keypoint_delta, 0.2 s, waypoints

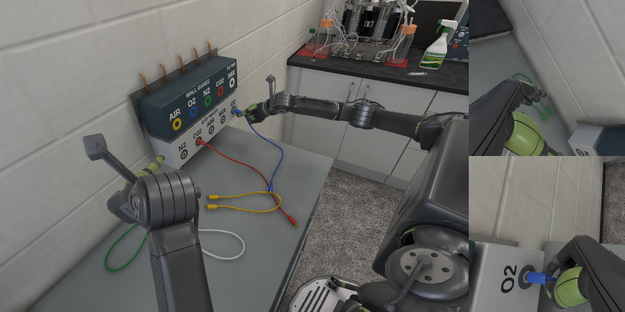R -3 551 894, -95 30 8, 25 58 78, 0, tips 8 46 119, 17 50 124, 7 44 66, -10 42 59, -22 40 54. L -207 352 336, -12 37 92, 76 -56 32, 96, tips 15 12 123, 21 -106 124, 4 -106 125, -13 -107 122, -28 -104 102. Base. Camera 694, -3 66 75, 100 4 0

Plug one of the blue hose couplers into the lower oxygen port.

R501500502496488487502505510t508478505i498517501m500499506r500499505l501499504 L502500500498499500498499500 B500500500
